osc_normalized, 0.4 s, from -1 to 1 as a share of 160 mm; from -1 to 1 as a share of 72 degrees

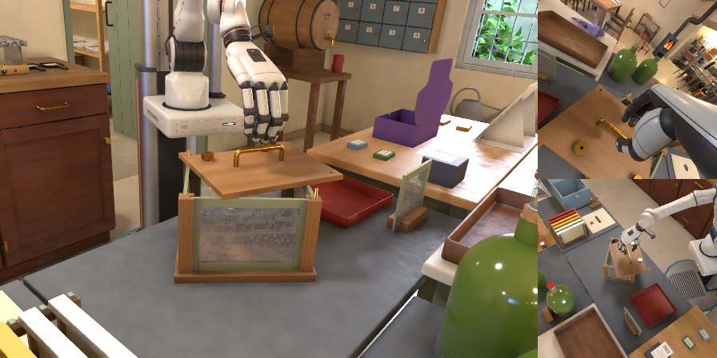R 693 -53 999, 0 0 -100, 99 13 0, 35, tips 21 38 176, 30 95 178, 6 95 178, -18 95 173, -39 98 155. Base. Camera 1535 -537 1282, -79 48 -38, 49 87 8

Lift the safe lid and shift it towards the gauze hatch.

[0.009, -0.032, -0.189, 0.000, 0.003, -0.011, 0.49, 0.000, 0.000, 0.000, 0.000, 0.000, 0.000, 0.000, 0.000, 0.000, 0.000, 0.000, 0.000, 0.000, 0.000, 0.000, 0.000, 0.000, 0.000]
